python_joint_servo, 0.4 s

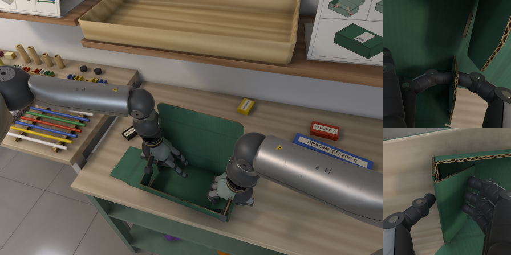R joints 106 43 -116 120 -62 -3 76, 486 -165 59, 15 13 -98, 2 99 13, 43, tips 0 -27 144, 23 37 146, 0 33 146, -23 30 146. L joints 98 21 -111 94 -69 3 79, 547 88 27, 7 -1 -100, -10 99 -2, 0, tips 0 18 127, 23 -86 142, 0 2 128, -23 -77 145. Torso joints 692. Base. Camera 142 -216 763, 61 27 -75, 35 -94 -6
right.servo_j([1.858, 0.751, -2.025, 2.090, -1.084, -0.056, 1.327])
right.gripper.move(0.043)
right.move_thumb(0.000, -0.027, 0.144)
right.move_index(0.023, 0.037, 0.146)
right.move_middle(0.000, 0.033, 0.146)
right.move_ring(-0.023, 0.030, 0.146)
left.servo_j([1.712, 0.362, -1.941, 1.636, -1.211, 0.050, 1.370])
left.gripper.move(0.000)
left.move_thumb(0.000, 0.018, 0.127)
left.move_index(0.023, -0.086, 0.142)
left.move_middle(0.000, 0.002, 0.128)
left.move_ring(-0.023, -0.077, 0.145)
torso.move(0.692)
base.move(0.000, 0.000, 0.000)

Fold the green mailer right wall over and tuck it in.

right.servo_j([1.865, 0.698, -2.016, 2.093, -1.127, -0.061, 1.382])
right.gripper.move(0.037)
right.move_index(0.023, 0.028, 0.147)
right.move_middle(0.000, 0.029, 0.147)
right.move_ring(-0.023, 0.028, 0.146)
left.servo_j([1.712, 0.367, -1.939, 1.638, -1.217, 0.055, 1.372])
left.move_thumb(0.000, 0.005, 0.121)
left.move_index(0.023, -0.089, 0.140)
left.move_middle(0.000, 0.021, 0.114)
left.move_ring(-0.023, -0.078, 0.145)
torso.move(0.691)
